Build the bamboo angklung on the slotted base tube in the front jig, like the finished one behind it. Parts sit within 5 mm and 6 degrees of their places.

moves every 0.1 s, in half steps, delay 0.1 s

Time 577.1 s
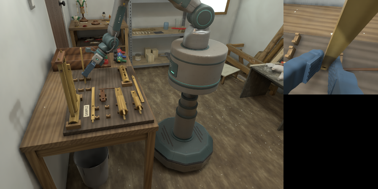C535 R417635486437572469483526595014e498502511

hold
R501496502500498500500
R501496504500496500500
R500494508
R499496510
R499496510
R497498510
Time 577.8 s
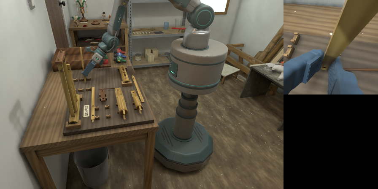C535 R417634488438572468481526595014e498502513

R497496512
R499498512
R501498513
R501498511
R499496510
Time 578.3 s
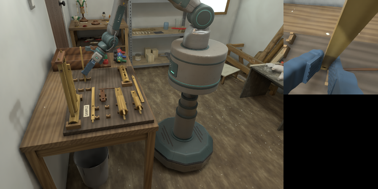C535 R416634491438572468481526595014e497502515

R499496510
R499496512
R501498513
R501498513
R499498510
